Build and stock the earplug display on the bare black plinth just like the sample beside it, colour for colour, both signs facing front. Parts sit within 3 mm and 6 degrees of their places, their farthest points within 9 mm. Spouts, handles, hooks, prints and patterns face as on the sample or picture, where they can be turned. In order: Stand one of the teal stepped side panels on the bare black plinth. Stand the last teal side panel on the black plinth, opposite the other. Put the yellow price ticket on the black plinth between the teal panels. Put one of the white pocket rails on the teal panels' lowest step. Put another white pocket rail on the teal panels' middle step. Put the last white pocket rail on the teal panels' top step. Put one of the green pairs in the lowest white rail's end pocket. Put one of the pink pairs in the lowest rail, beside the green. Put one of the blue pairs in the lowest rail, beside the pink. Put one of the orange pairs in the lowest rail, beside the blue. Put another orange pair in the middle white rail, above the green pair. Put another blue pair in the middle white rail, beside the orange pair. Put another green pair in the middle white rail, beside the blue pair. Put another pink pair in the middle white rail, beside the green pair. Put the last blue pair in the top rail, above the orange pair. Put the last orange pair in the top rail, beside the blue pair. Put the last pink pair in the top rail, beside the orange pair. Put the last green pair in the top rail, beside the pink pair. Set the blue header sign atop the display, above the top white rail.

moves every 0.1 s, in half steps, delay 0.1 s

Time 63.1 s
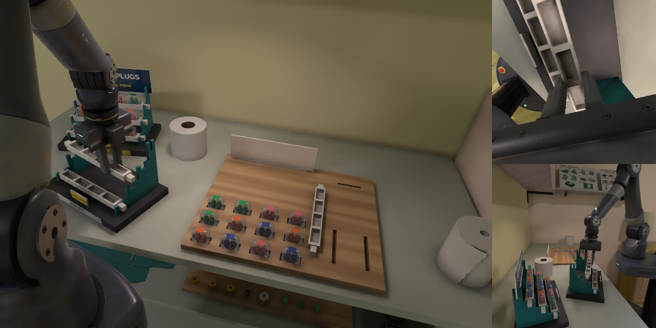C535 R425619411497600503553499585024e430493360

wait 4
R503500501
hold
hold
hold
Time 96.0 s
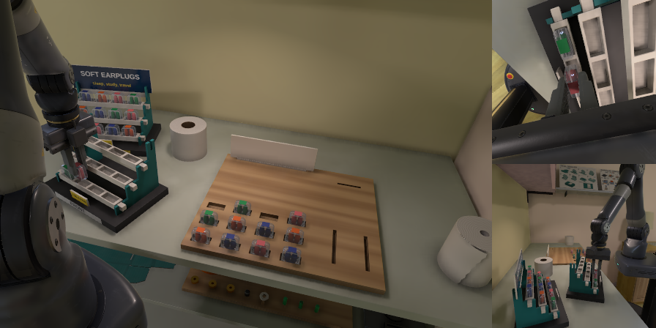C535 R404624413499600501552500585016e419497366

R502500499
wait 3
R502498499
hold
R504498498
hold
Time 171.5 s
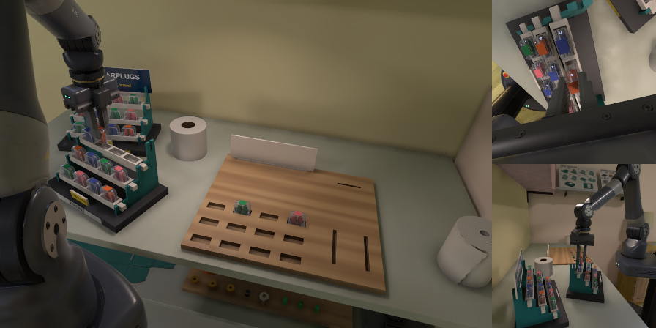C535 R415607429499600501552500585016e425496364

hold
hold
R502502499
R500506500
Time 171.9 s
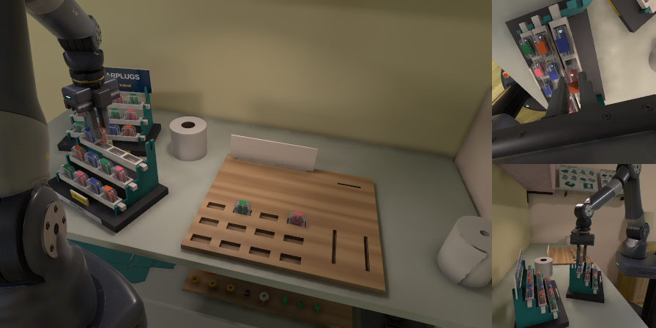C535 R415607429499600501552500585016e425496364

R500508500
R501510497
R501512497
R502512499
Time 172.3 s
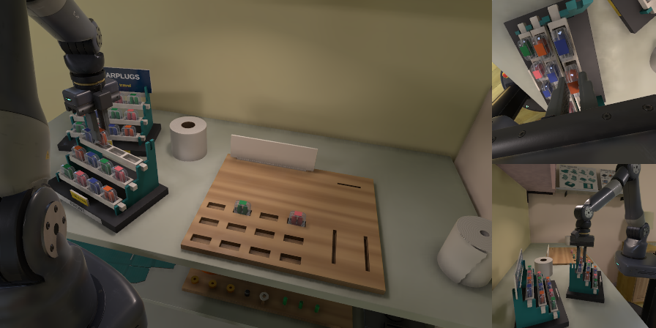C535 R415610429499600501552500585016e425497366

R502514499
R501512497
R501506497
hold
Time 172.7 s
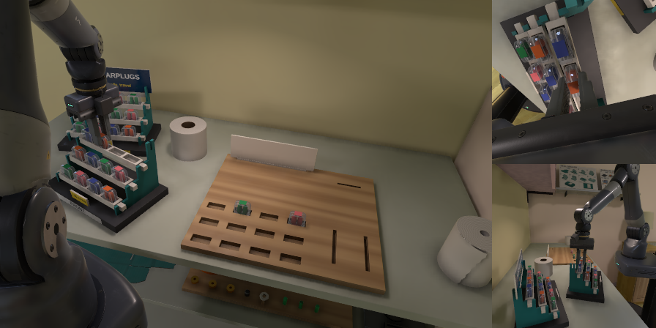C535 R415612429499600500552500585016e425497367

hold
R502500499500500500510
R502500499500500500506
hold
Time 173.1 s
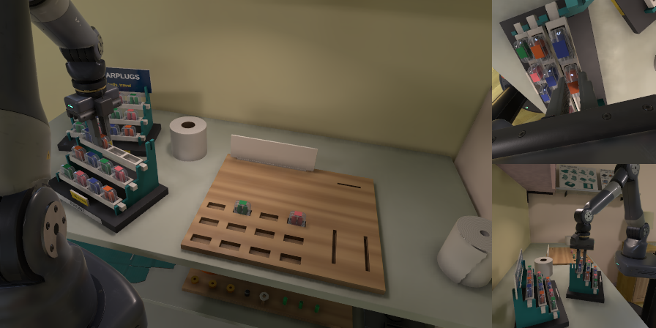C535 R415613429499600501552500585023e425498367

hold
hold
hold
R501484497
R502466499
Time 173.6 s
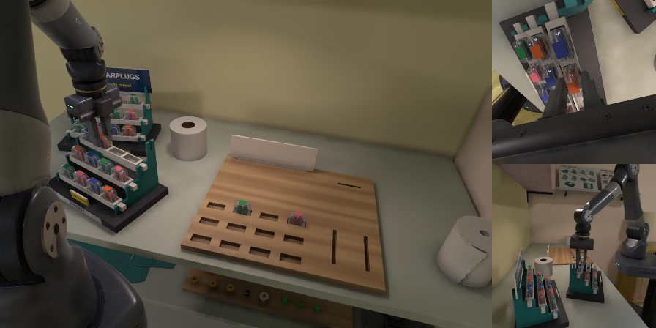C535 R415611429499600500552500585022e425497367

R504446498
R507434496
R523434492
R544452485500498500507
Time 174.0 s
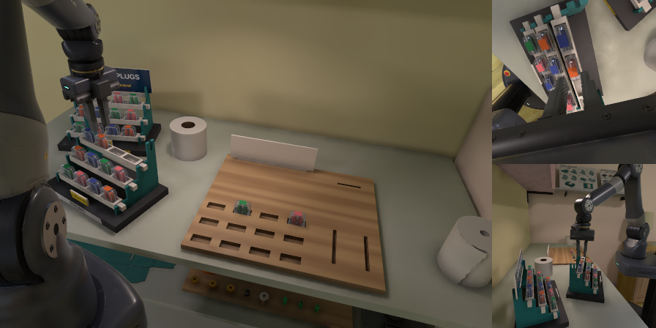C535 R417599428499600501552500585022e427493359

R576478478500496500500
R601500469500494500500
R613510465500492500500
R621514463499492498500
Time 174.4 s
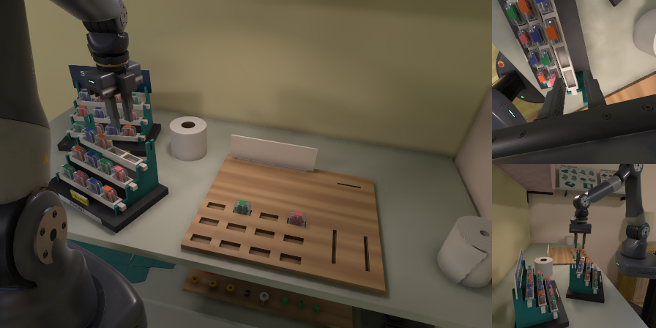C535 R437597423499600501549500587029e434490354

R623520464499490498500
R619524464500490500500
R619528464500488500500
R621530463501488497500
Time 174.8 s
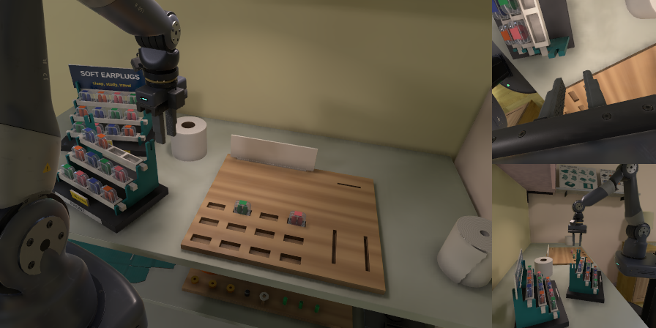C535 R463602415498600501542500591029e443491353

R619528464501488497500
R619528464499488498500
R620528466499488498500
R620530466499490498500
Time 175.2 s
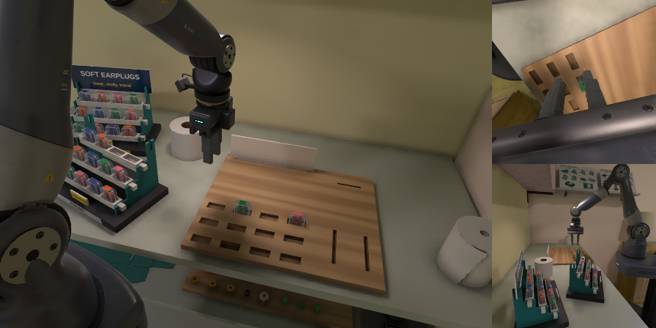C535 R490608407499600500533500594029e455494355

R617530465502490499500
R617528465502490499500
R620528466499490498500
R618532467499492498500
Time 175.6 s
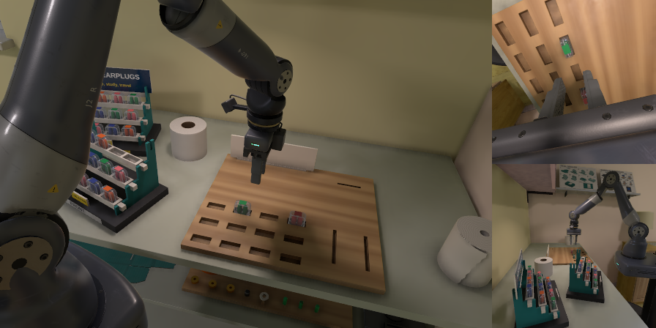C535 R516615400499600501526500597029e470501356

R599538470501494497500
R578544477501496497500
R545542487
R520538494
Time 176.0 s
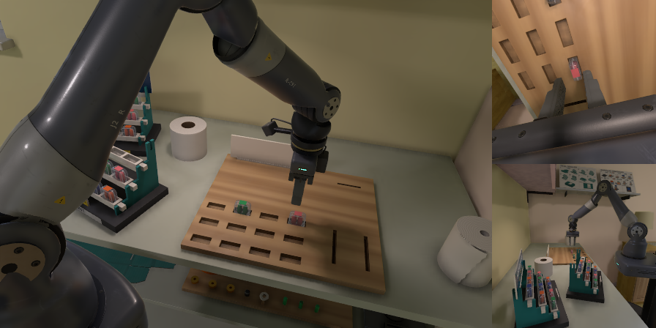C535 R533624395499600501523499597029e483510357

R504522498
hold
R499500498500500500500
hold
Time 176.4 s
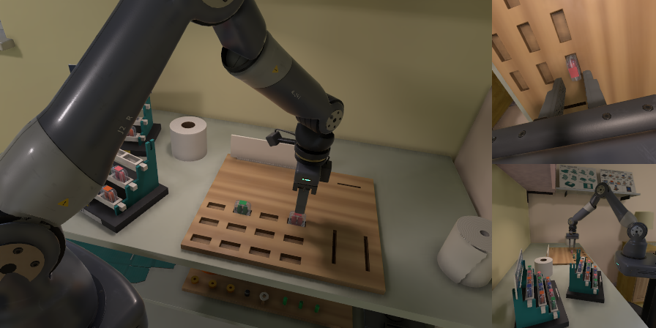C535 R534627395500600501523499597029e484511358

R499500498
R497510499
R498522501
R498530501500498500500
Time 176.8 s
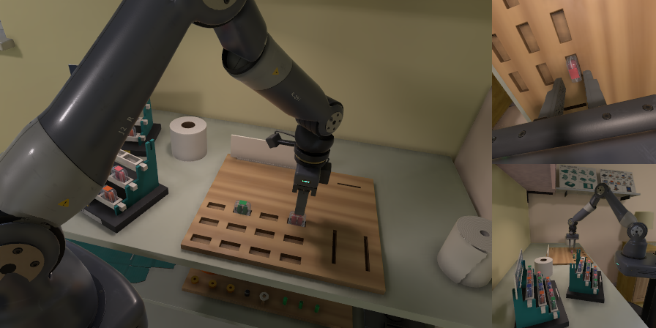C535 R534629395500600501523499597029e485513359

R499532498
R499528498
R499524498500500500497
R497514499500500500496
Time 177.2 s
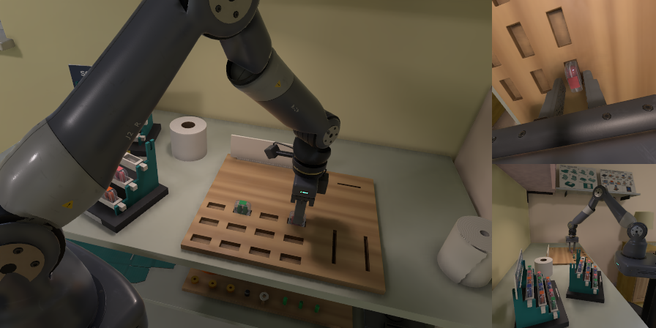C535 R534636395500600500522500598028e488516361

R497506499
R499502498500500500497
hold
R500500500500500500497
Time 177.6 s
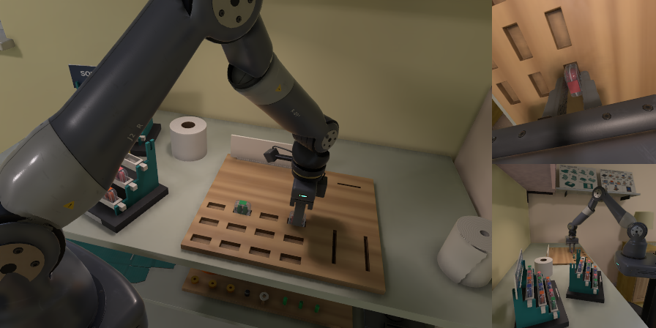C535 R534637395500600500522500598022e488517361

hold
R499498498500500500497
hold
R499498498500500500497
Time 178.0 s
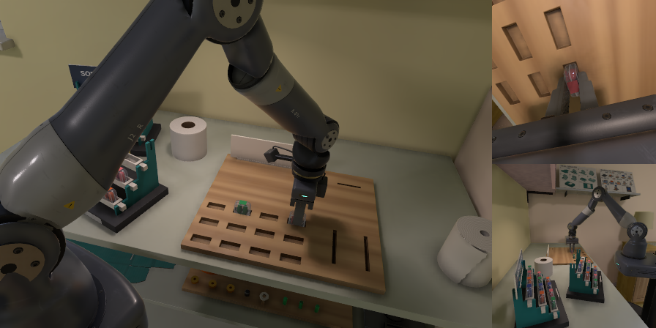C535 R534637395499600500522500598016e488517361

hold
R497500499
R497500499500500500496
R497498499500500500509
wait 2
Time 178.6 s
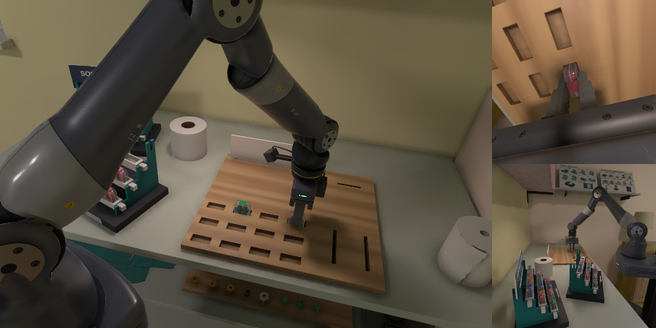C535 R533637395499600500522500598016e488517361

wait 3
R499484498
R497466499
R496442500
R488428502
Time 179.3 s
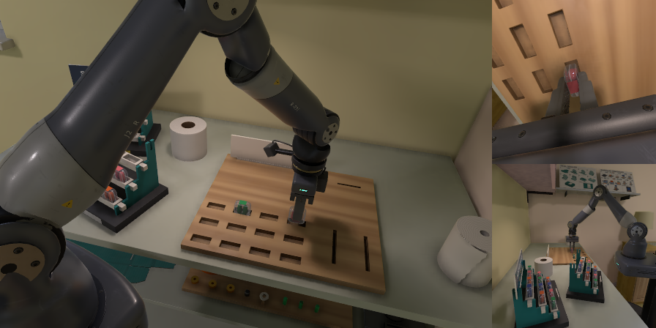C535 R533630395499600500522500598016e485513359

R458428511500502500500
R426438519500506500500
R399448524500508500500
R385456527500508500500
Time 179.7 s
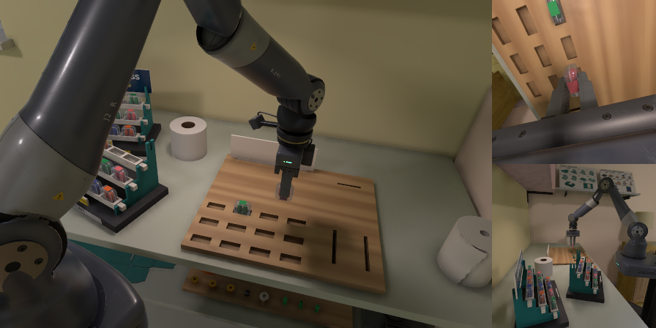C535 R519616399500600500526500597016e472502356

R378460531501510502500
R376460532501512502500
R378460531499512503500
R378460531499512503500
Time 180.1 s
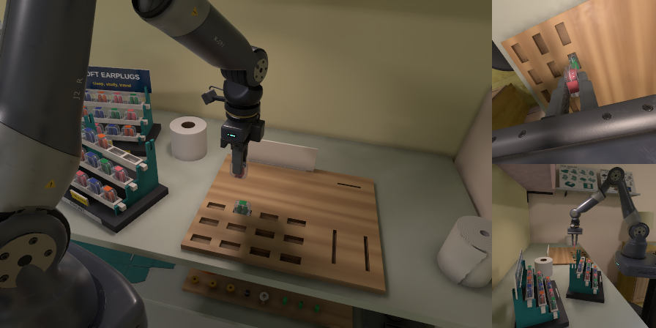C535 R492608406500600500533500594016e455494354

R381460532501514502500
R381460532500514500500
R380460530500512500500
R380462530501512502500
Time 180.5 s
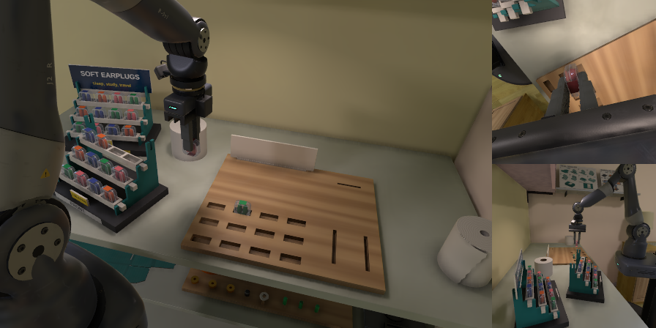C535 R465599412500600500543500591016e442490349

R378464531501512502500
R376472534501512502500
R379488533501510502500
R391506529501508502500
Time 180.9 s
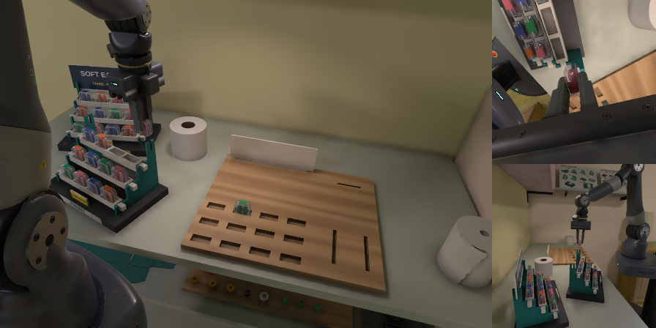C535 R438594419500600501550499587016e434489349

R416536522501506502500
R444560514
R474562507
R492546502
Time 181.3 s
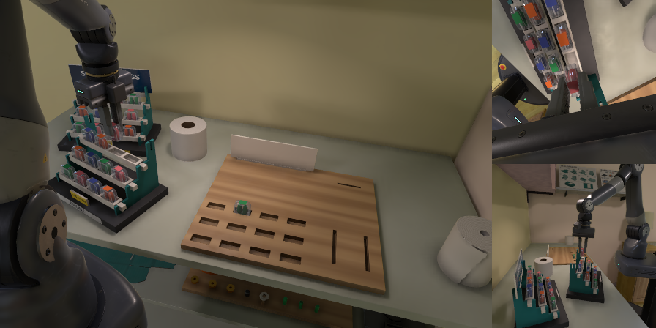C535 R425604423500600501552499585016e429492357

R499526498
hold
hold
hold
hold
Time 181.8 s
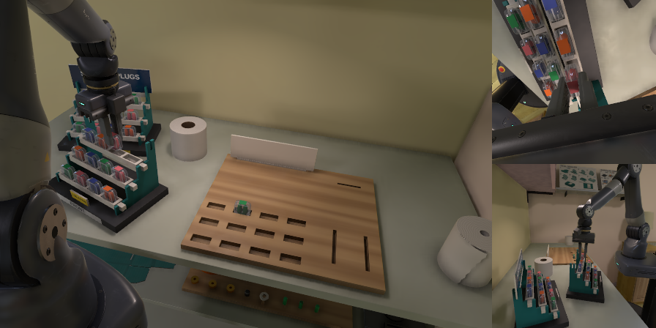C535 R425607423499600501552499585016e429493359

hold
R503498501
R504498500
hold
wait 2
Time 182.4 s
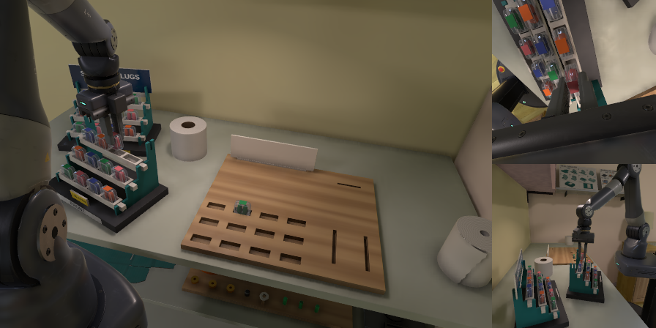C535 R425607423499600501552499585016e429493359

R501502497
R501506497
R501510497
R502510499
R502510499
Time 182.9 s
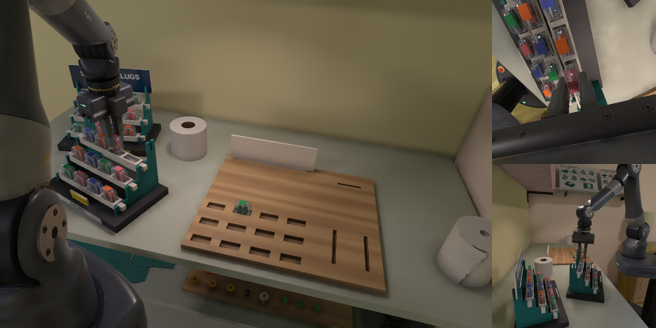C535 R425609423499600501552499585016e429494361

R501512497
R501514497
R501514497
hold
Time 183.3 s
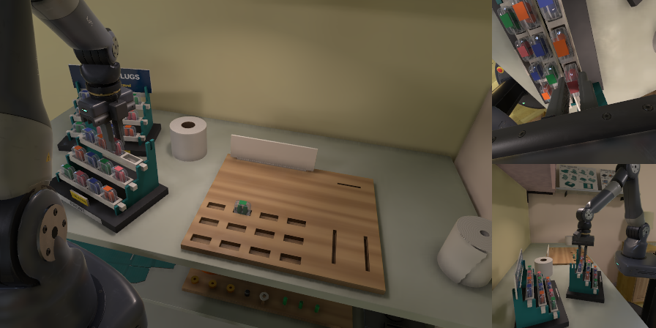C535 R425612423499600501552499585016e429495363

hold
hold
R502498499500500500510
R502498499500500500506
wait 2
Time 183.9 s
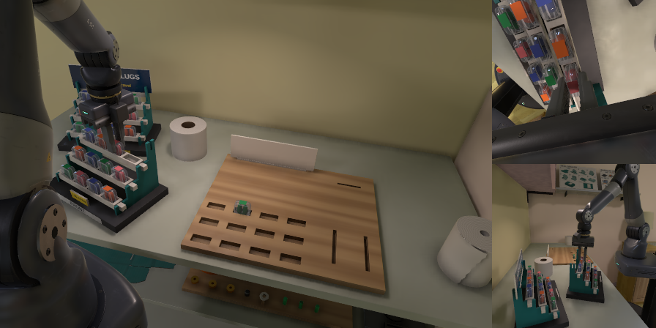C535 R425612423500600501552499585016e429495363

hold
hold
hold
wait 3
R502484499
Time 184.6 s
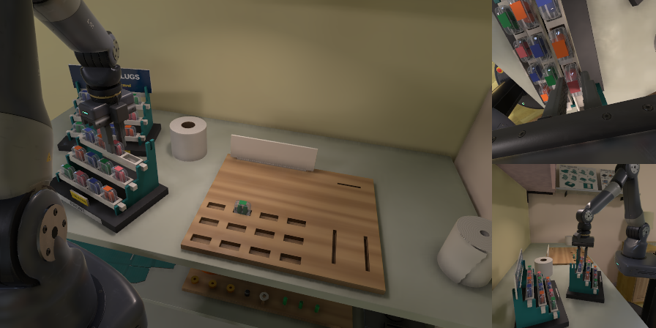C535 R425612423500600501552499585022e429495363

R502468499
R502446499
R505432497
R521438493
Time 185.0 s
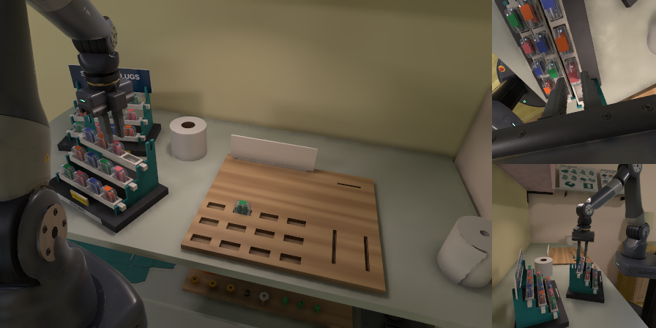C535 R426602423499600501552499585022e430491356

R544456488500498500507
R573482479500494500500
R599506472500490500500
R610524469500486500500
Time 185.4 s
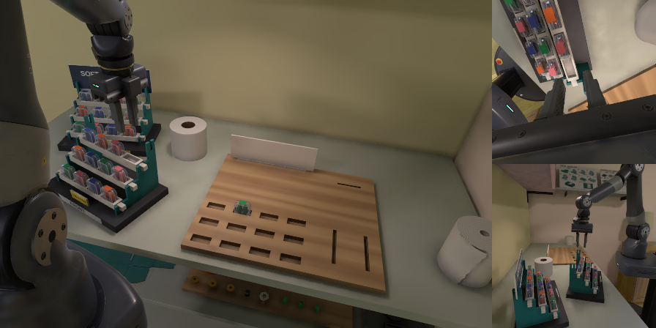C535 R440597419499600501549499587029e435489350

R616534468499484498500
R616540468499484498500
R615542469500482500500
R614542467500482500500
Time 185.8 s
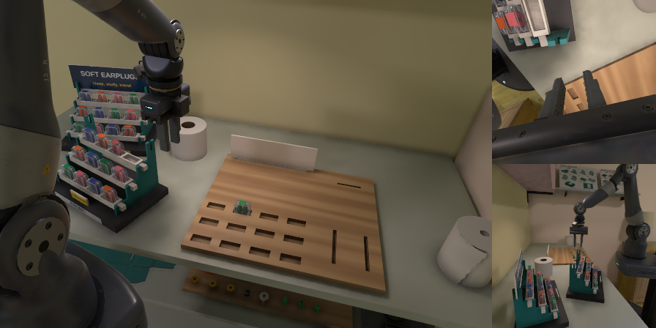C535 R466605412499600501537500593029e444491353

R614542467499484498500
R615542469501484497500
R615544469501486497500
R599550473499490498500
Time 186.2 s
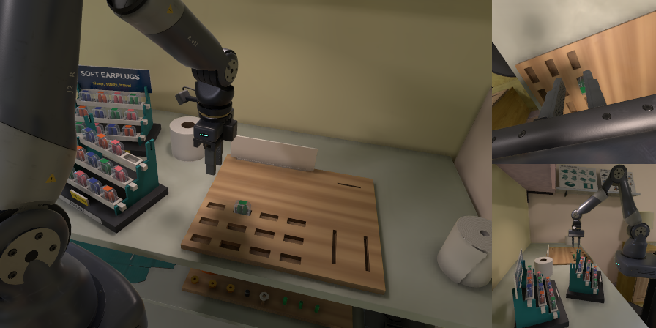C535 R491615405499600501526499597029e458496357

R577554479499492498500
R545550487
R520540494
R504524498
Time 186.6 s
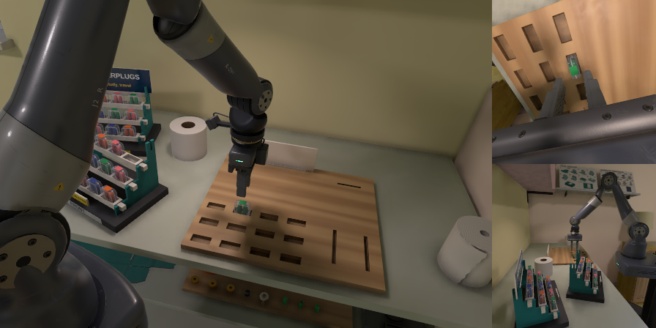C535 R502625402499600500523500597029e467502361

hold
hold
hold
hold
hold
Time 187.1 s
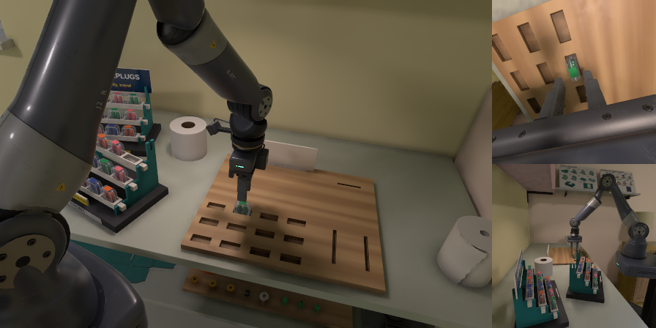C535 R502626402500600500523500597029e468503362

hold
R499500498
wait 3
R499510498
R499524498
R499532498
R499532498
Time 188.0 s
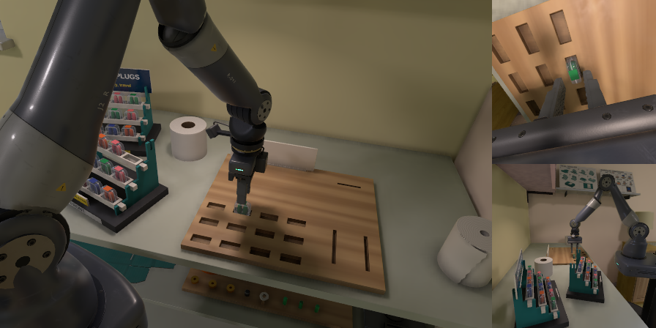C535 R502630402500600500523500597029e470505364

R499530498
R499522498502500499497
R499516498
R500508500500500500497
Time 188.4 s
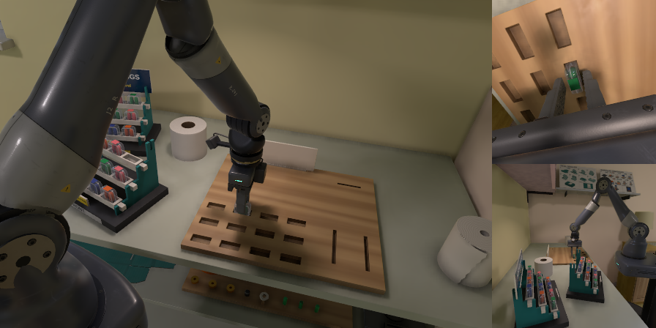C535 R502636402500600501523499597026e472508367

hold
R499500498500500500497
hold
R501498497500500500497
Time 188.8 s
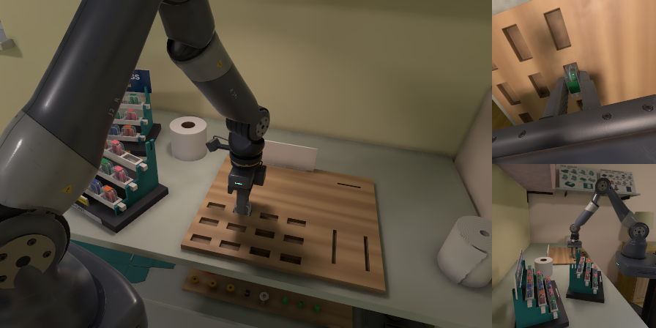C535 R502637402500600500523500597020e472508367

hold
R500498500500500500497
hold
R499498498
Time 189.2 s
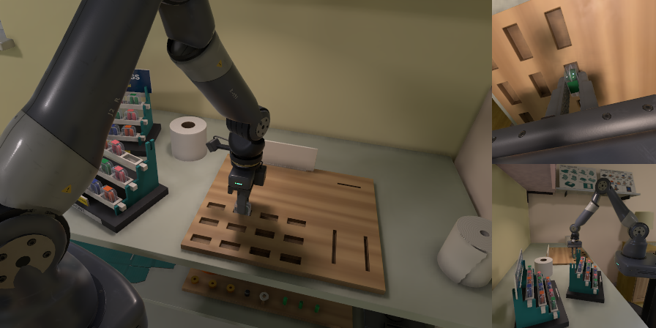C535 R502637402500600500523500597016e472508367

R499486498
R499468498
R497444499
R489426501
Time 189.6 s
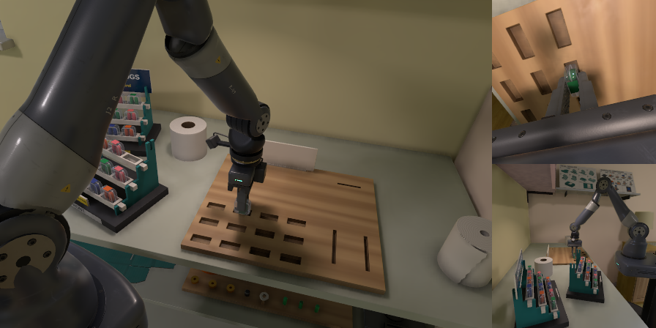C535 R502632402500600500523500597016e469504364

R463422506500504500500
R434428512500508500500
R408434519500512500500
R394442522500514500500
